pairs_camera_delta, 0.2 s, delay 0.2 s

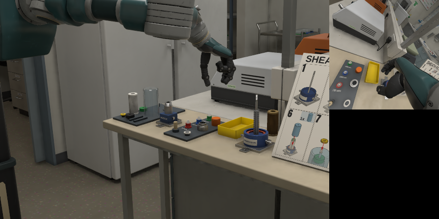R 155 -88 1319, 5 96 28, 91 -16 39, 42, tips 15 18 125, 23 76 125, 7 75 125, -10 40 65, -21 39 59. Base. Camera 462, -4 -96 -27

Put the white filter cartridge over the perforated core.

position x=-77 y=-7 z=+73 rotation rx=-1.1 ry=-22.9 rz=-5.8 grip=+1 thumb thumb_x=+0 thumb_y=+0 thumb_z=+0 index index_x=+0 index_y=+0 index_z=+0 middle middle_x=+0 middle_y=+0 middle_z=+0 ring ring_x=+0 ring_y=+0 ring_z=+0 little little_x=+1 little_y=+0 little_z=+0 | base forward=+0 left=+0 turn_left=+0.0
